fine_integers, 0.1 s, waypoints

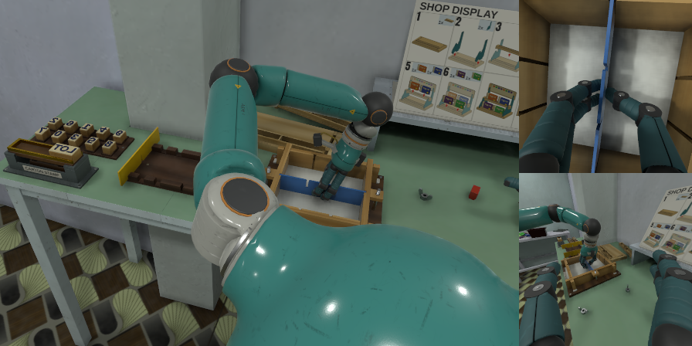R 455 -165 247, 35 93 -7, 94 -35 -1, 126, tips 0 -75 146, 12 74 147, -12 74 147. L 465 198 37, -18 31 -93, 97 21 -11, 0, tips 0 7 144, 12 -9 147, -12 -10 146. Base. Camera -293 57 691, 72 29 -63, 40 -91 5
45528,-16487,24729,-15311,-10525,-14209,12610,0,-7489,14559,1152,7363,14674,-1151,7363,14674,46515,19799,3661,-17727,-21601,-1843,0,0,677,14359,1151,-945,14735,-1152,-985,14646,0,0,0

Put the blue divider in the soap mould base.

45561,-16480,24746,-15311,-10528,-14209,12610,0,-7487,14560,1151,7360,14675,-1151,7360,14675,46490,19810,3303,-17781,-21664,-1789,660,0,1106,14366,1151,-1364,14691,-1151,-1423,14630,-21,12,0
